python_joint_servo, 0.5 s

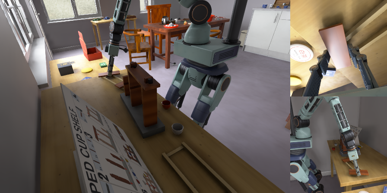R joints 48 46 0 108 40 14 -67, 425 -371 39, 30 -9 -95, 33 94 2, 52. Torso joints 382. Base. Camera 738 610 459, -43 -73 -54, -84 54 -5
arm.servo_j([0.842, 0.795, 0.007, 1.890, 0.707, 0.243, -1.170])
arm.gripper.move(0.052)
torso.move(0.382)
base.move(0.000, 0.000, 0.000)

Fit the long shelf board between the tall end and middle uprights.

arm.servo_j([0.841, 0.794, 0.008, 1.893, 0.707, 0.241, -1.170])
arm.gripper.move(0.042)
